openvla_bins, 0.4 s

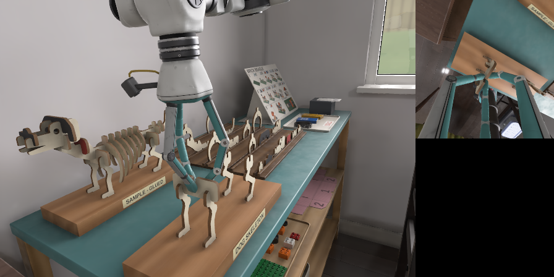R -21 77 468, 9 95 30, 55 -30 78, 7, tips 0 -6 199, 10 7 199, -9 7 199. Base. Camera 342, -5 -96 -29

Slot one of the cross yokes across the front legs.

128 131 130 126 123 128 7 128 128 128 128 128 128 128 128 128 128 128 128
